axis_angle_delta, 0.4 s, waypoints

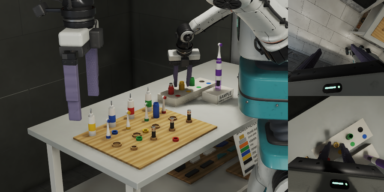R 361 -625 69, 9 -33 -94, -97 -25 0, 43. L 471 422 392, 0 0 -100, 0 -100 0, 128. Base. Camera 178 1340 769, 16 -92 -36, -99 -17 -2

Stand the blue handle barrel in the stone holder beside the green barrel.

right position: 1.6 5.3 5.6; rotation: 0.71 0.07 -0.70 6.6
left position: 0.0 0.0 0.0
base: 0.0 0.0 0.0
